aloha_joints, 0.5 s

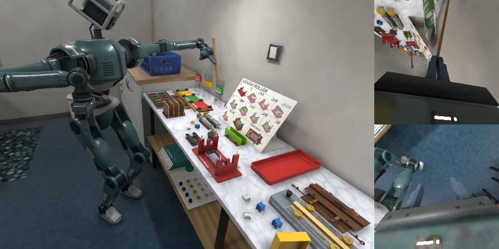R joints 91 96 -88 139 -88 91 12, 270 -347 179, 0 1 -100, 51 -86 -1, 66. L joints 100 87 -92 55 -42 68 -84, 483 632 307, 76 -39 -52, 57 78 25, 5. Torso joints 401. Base. Camera 908 -841 597, -34 81 -48, 91 41 4
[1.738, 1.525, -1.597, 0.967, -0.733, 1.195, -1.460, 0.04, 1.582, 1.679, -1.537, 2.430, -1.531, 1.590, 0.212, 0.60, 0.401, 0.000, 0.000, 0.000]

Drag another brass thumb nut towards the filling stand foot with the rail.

[1.646, 1.500, -1.626, 0.910, -0.618, 1.216, -1.623, 0.00, 1.582, 1.678, -1.537, 2.430, -1.531, 1.590, 0.212, 0.60, 0.401, 0.000, 0.000, 0.000]
